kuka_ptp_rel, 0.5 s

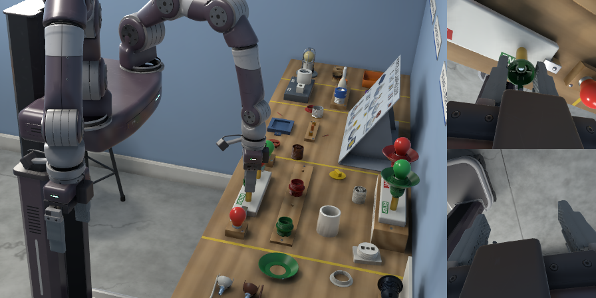R joints 69 12 32 99 0 36 -69, 189 -524 1067, 0 0 -100, 0 -100 0, 94. L joints -17 47 32 86 0 16 33, 428 75 876, 0 0 -100, 26 -96 0, 36. Torso joints 822. Base. Camera 690 -1415 1792, -20 86 -47, 97 25 5

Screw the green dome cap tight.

R: PTP_REL {A1 -0.01, A2 0.17, A3 -0.04, A4 -0.16, A5 0.00, A6 0.07, A7 0.01}
L: PTP_REL {A1 -0.20, A2 0.08, A3 0.35, A4 -0.57, A5 -0.46, A6 0.28, A7 -58.92}
L: GRIP(32.9)
